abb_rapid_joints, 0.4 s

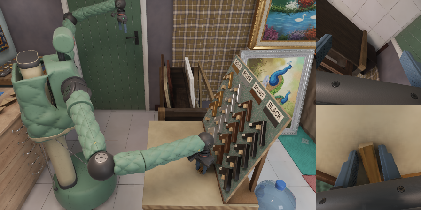R joints -40 81 38 93 83 -87 -18, 555 -839 755, 0 0 -100, -27 96 0, 33. L joints 150 60 -120 108 123 -104 45, 608 377 1240, 0 0 -100, 0 100 0, 110. Torso joints 511. Base. Camera -27 -1444 1689, 40 75 -54, 88 -47 -1
T_ROB_R: MoveAbsJ [-40.5,81.3,37.6,93.0,83.3,-87.0,-18.0], vmax, fine, tool0;
T_ROB_R: g_MoveTo 32.8;
T_ROB_L: MoveAbsJ [149.9,59.6,-120.3,107.9,123.4,-103.7,44.5], vmax, fine, tool0;
T_ROB_L: g_MoveTo 110.0;
Set_torso [511.1];
Set_base [0.0,0.0,0.0];

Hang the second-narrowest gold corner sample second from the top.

T_ROB_R: MoveAbsJ [-40.5,81.2,37.7,93.2,82.9,-86.9,-17.8], vmax, fine, tool0;
T_ROB_R: g_MoveTo 0.0;
